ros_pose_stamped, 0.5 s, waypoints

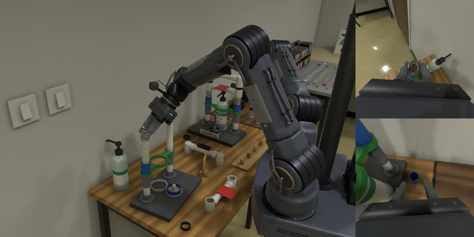R 441 -643 65, 67 1 -75, 1 -100 -1, 48. L 543 139 295, 47 48 -74, 71 -70 0, 32. Base. Camera 106 974 791, 32 -84 -43, -93 -36 1
right_pose: {position: {x: 0.4414, y: -0.6430, z: 0.0647}, orientation: {x: -0.934, y: -0.002, z: -0.357, w: 0.005}}
right_gripper: {position: 0.0483}
left_pose: {position: {x: 0.5428, y: 0.1395, z: 0.2953}, orientation: {x: -0.862, y: -0.360, z: -0.330, w: 0.139}}
left_gripper: {position: 0.0319}
base: {forward: 0.0000, left: 0.0000, turn_left: 0.000}

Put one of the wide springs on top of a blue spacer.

right_pose: {position: {x: 0.4740, y: -0.6400, z: 0.0300}, orientation: {x: -0.932, y: -0.001, z: -0.362, w: -0.001}}
right_gripper: {position: 0.0473}
left_pose: {position: {x: 0.5423, y: 0.1394, z: 0.2130}, orientation: {x: -0.859, y: -0.365, z: -0.329, w: 0.145}}
left_gripper: {position: 0.0202}
base: {forward: 0.0000, left: 0.0001, turn_left: 0.000}
